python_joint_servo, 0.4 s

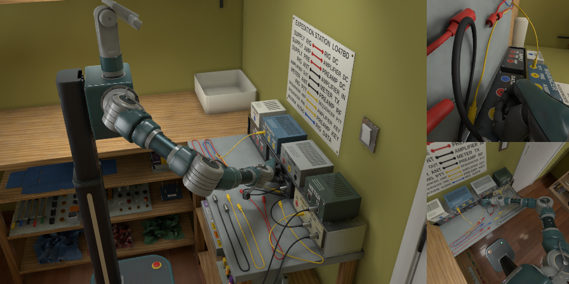R joints 62 49 -95 82 -6 9 11, 647 -128 43, 82 9 -57, -8 100 5, 0, tips 18 40 106, 20 51 107, 7 43 69, -10 41 61, -21 40 55. Torso joints 728. Base. Camera 73 -1411 1031, 19 84 -51, 97 -23 -1
arm.servo_j([1.087, 0.847, -1.654, 1.433, -0.108, 0.152, 0.186])
arm.gripper.move(0.000)
arm.move_thumb(0.018, 0.040, 0.106)
arm.move_index(0.020, 0.051, 0.107)
arm.move_middle(0.007, 0.043, 0.069)
arm.move_ring(-0.010, 0.041, 0.061)
arm.move_little(-0.021, 0.040, 0.055)
torso.move(0.728)
base.move(0.000, 0.000, 0.000)

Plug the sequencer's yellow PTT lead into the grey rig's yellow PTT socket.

arm.servo_j([1.106, 0.890, -1.690, 1.524, -0.098, 0.079, 0.216])
arm.gripper.move(0.009)
arm.move_thumb(0.018, 0.029, 0.108)
arm.move_index(0.017, 0.065, 0.108)
arm.move_middle(0.007, 0.043, 0.074)
arm.move_ring(-0.010, 0.040, 0.064)
arm.move_little(-0.022, 0.040, 0.058)
base.move(0.001, 0.000, 0.001)
